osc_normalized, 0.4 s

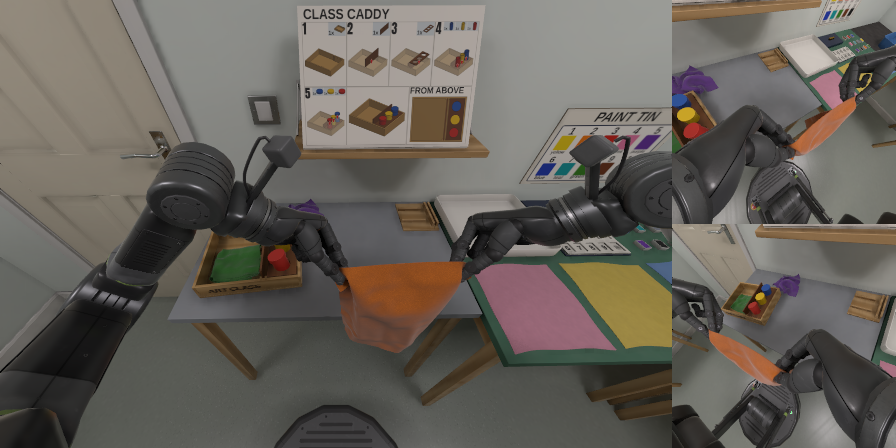R 305 -194 307, -44 58 -69, 90 28 -34, 0, tips 14 39 125, 24 47 125, 7 49 126, -10 43 56, -22 42 50. L 300 -5 308, -47 -55 -69, -88 32 34, 0, tips 16 -39 126, 25 -49 125, 7 -50 127, -10 -43 56, -22 -42 51. Base. Head 0 42. Camera 93 -2 612, 72 0 -70, 0 -100 0

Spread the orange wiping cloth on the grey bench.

[0.006, 0.000, -0.013, 0.002, -0.016, -0.028, 1.00, 0.000, 0.000, 0.000, 0.000, 0.000, 0.000, 0.000, 0.000, 0.000, 0.000, 0.000, 0.000, 0.000, 0.000, 0.000, 0.006, -0.002, -0.012, 0.002, -0.016, 0.028, 1.00, 0.000, 0.000, 0.000, 0.000, 0.000, 0.000, 0.000, 0.000, 0.000, 0.000, 0.000, 0.000, 0.000, 0.000, 0.000, 0.000, 0.000, 0.000, 0.000, 0.000]
